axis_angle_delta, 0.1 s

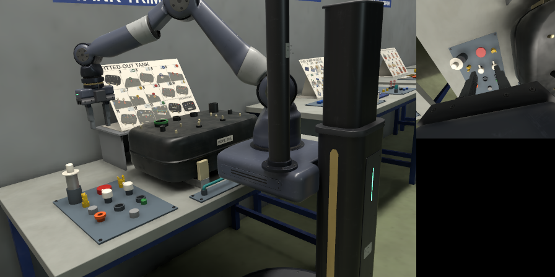R 502 362 238, 0 -1 -100, 0 -100 1, 40. Base. Camera -521 791 447, 73 -64 -26, -67 -74 -7

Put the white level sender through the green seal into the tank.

position: 0.2 5.0 -1.3; rotation: 0.97 -0.25 0.04 0.4
base: 0.0 0.0 0.0
